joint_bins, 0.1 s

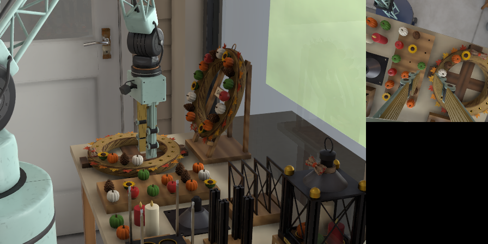R joints 41 51 108 0 21 40, 593 -493 123, 0 0 -100, 99 14 0, 49. Torso joints 283. Base. Camera -1123 -54 858, 89 -29 -35, -31 -95 1

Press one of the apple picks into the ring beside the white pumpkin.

131 127 133 125 124 114 71 128 128 128 128
